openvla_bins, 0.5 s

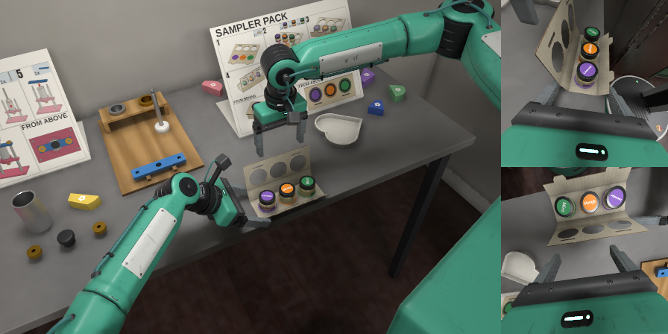R 71 -55 925, 5 71 70, -91 32 -26, 97. L 11 92 898, 75 18 63, 40 64 -66, 91. Camera 716, -5 -71 -71

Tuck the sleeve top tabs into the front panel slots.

131 131 122 128 128 128 224 128 128 128 128 128 128 198
